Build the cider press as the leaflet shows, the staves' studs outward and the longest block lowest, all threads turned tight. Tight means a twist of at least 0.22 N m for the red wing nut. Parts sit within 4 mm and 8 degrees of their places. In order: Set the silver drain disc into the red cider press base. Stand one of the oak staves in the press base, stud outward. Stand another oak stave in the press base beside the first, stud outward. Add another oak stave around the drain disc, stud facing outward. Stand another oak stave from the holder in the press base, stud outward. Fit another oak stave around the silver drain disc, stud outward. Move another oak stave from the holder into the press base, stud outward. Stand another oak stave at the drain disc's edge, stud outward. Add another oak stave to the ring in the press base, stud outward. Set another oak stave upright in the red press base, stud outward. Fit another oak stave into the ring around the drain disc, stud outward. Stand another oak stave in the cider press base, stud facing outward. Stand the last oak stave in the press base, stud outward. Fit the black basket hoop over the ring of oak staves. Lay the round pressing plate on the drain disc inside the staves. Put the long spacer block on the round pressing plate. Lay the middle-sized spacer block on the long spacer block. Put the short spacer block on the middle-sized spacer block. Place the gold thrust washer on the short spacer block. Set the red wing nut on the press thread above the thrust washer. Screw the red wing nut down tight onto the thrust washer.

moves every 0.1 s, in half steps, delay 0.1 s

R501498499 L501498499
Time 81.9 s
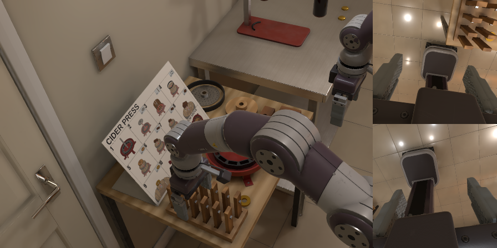C546 R580704445500600500557500582094e620601409 L483728401500600500557500582094e528635362

B502498500
B508492501
B515484502
B523475503
B530468504
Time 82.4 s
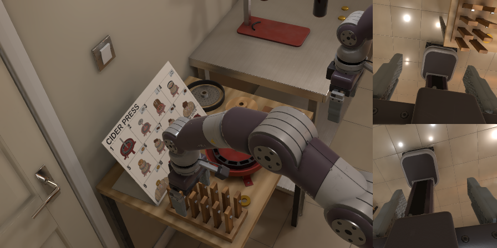C546 R578703452500600501556499583094e618601418 L481728407501600500557499582094e526635371

B536462505
B539458506
B543454506
B545452506
B546452506
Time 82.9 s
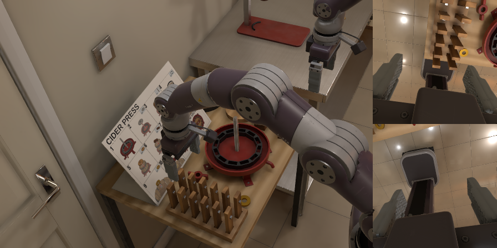C546 R571704484501600500554500584094e611601450 L475728437501600500555500584094e521635400

B545453506
B543454506
B540458505
B535463505
B529469504
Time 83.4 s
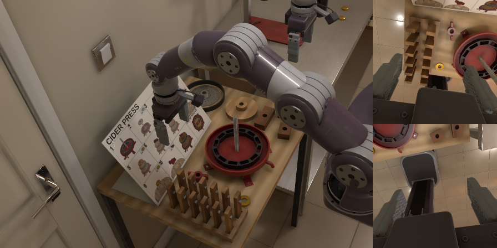C546 R563704516500600500553500585094e605601481 L468728467500600500553500585094e515635430

B522476503
B515485502
B507493501
B507496501
B517493502
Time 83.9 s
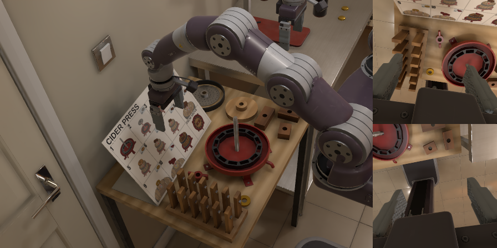C546 R560704525500600500552500585094e602601491 L466728476500600500553500585094e513635440

B530488503
B536486504
B534486504
B524490503
hold
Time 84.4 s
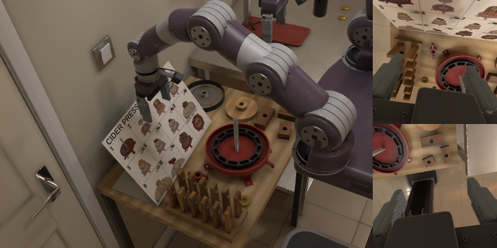C546 R547705541501600499551500586094e590601506 L453730490501600499551500586094e502635453

R518490478
hold
hold
hold
hold
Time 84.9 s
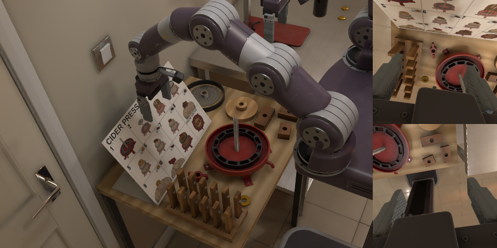C546 R549703537500600500551499586094e590601506 L455728487500600500551500586094e502635452

hold
hold
hold
hold
R488514505503500503497 L516494491500506500500
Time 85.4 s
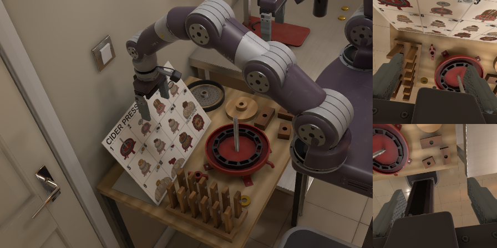C546 R549704538500600500551500586094e591601505 L455728488500600500551500586094e502635452

R470534520505502506491 L532490487500516500500
R455556534507502510500 L556480478500526500500
R445570541511502515492 L579472465500534500500
R438582545514504517500 L598464455500540500500
R432588547513504520492 L609460450499546499500
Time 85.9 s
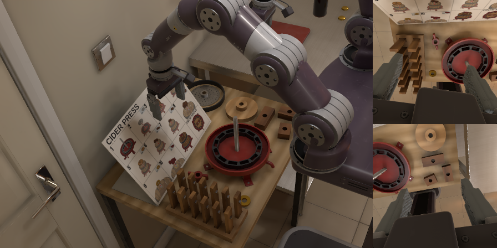C546 R536720547491599507553498585077e577609515 L471723481499600501571500570094e513620447

R428592548513504520500 L612460450499548499500
R426592550513504520493 L609462450499548499500
R426594550515502522500 L609464450499548499500
R427594551515502522493 L608464451499546499500
R429592550515504522500 L601466455497542497500
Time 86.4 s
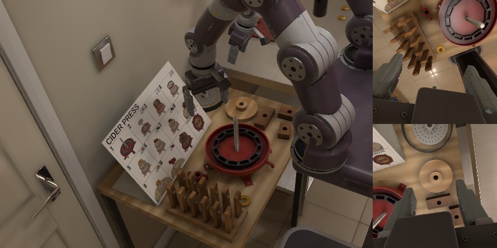C546 R516746561475595518555498583055e558630529 L500713468499600501595501532094e534604435

R432592547515504522497 L588470459497534497500
R430592546515502522500 L566476468499520499500
R430594546513502520500e454612532 L546484479e522494482
R430596546513502520500 L524492488e513494488
R433598543512502522500
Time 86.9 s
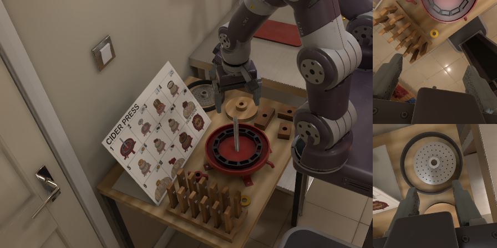C546 R497772574460587530558499581052e546660537 L516708461499600500599501516094e546598426

R444596536511502517500 L501498499500500497500
R457586530508502512500
R474568516
R490546507
R497524500
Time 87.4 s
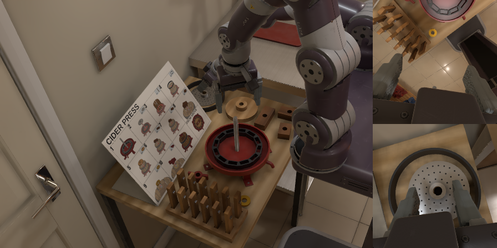C546 R487793581453582534559500581052e544687538 L515708461500600500599500516094e546598425

hold
hold
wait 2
L503498497
R503496500 L503496497
hold
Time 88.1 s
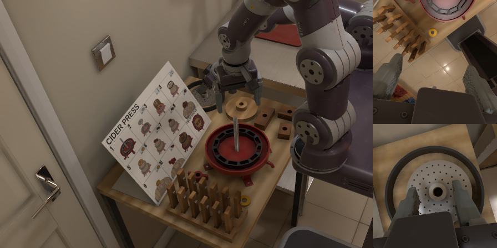C546 R487794581453581535559500581052e544688538 L516708461500600500599500516094e546598425

hold
hold
R497514500
R494530503
R496536504
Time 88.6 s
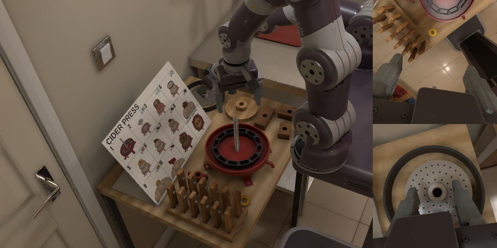C546 R486797581453581535559500581052e545693538 L516707461500600500599500516094e546598425

R499534501
R501522499
R503510497501500501460
R501500499501500501460
R501500499500500500465
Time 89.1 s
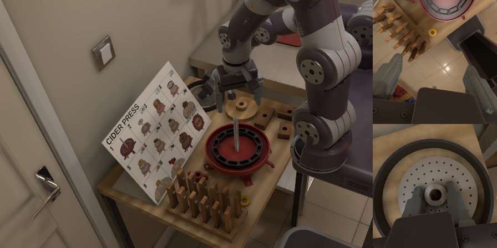C546 R486803582453581535559500581031e546699537 L516707461500600500599500516094e546598425

hold
R501496499
R501478499
R503454497500498500500
R512428492504486493500
